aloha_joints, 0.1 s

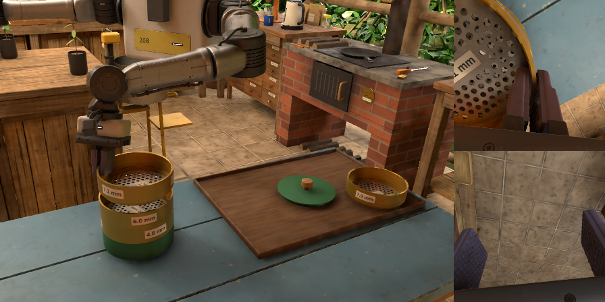R joints 82 60 -71 101 88 -101 -122, 519 -364 262, 2 1 -100, -32 -95 -1, 94. L joints 87 29 -94 72 -105 75 57, 689 194 167, 28 5 -96, 18 -98 0, 6. Torso joints 379. Base. Camera 1329 708 589, -84 -32 -43, -37 93 4
[1.515, 0.497, -1.634, 1.254, -1.835, 1.302, 0.987, 0.06, 1.431, 1.051, -1.248, 1.758, 1.533, -1.760, -2.122, 1.00, 0.379, 0.000, 0.000, 0.000]

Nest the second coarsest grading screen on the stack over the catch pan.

[1.498, 0.491, -1.641, 1.244, -1.848, 1.287, 0.988, 0.00, 1.430, 1.051, -1.248, 1.758, 1.533, -1.759, -2.122, 1.00, 0.380, 0.000, 0.000, 0.000]
